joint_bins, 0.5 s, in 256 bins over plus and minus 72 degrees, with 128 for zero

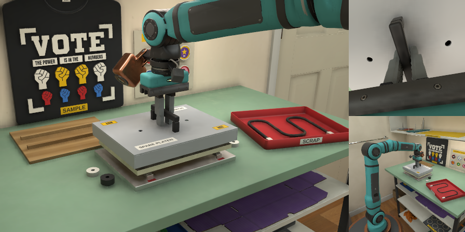R joints -10 3 100 0 77 10, 680 110 102, 0 0 -100, 0 100 0, 14. Camera -69 590 432, 78 -53 -34, -56 -83 2

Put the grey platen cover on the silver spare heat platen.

128 128 130 128 125 128 0
